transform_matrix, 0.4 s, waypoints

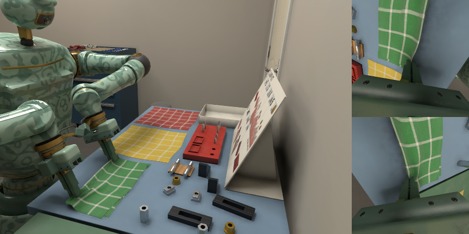R 454 -238 21, 37 0 -93, 93 0 37, 2. L 455 -53 20, 37 0 -93, -93 0 -37, 2. Base. Camera 844 -659 430, -26 90 -36, 96 29 2
right matrix: -0.004 0.931 0.366 0.454 1.000 0.004 0.001 -0.238 -0.001 0.366 -0.931 0.021; gripper: 0.002
left matrix: -0.004 -0.930 0.368 0.455 -1.000 0.002 -0.005 -0.053 0.004 -0.368 -0.930 0.020; gripper: 0.002
base: 0.000 0.000 0.000

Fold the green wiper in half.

right matrix: -0.004 0.931 0.366 0.452 1.000 0.004 0.000 -0.239 -0.001 0.366 -0.931 0.023; gripper: 0.014
left matrix: -0.004 -0.930 0.368 0.453 -1.000 0.002 -0.005 -0.053 0.003 -0.368 -0.930 0.022; gripper: 0.016
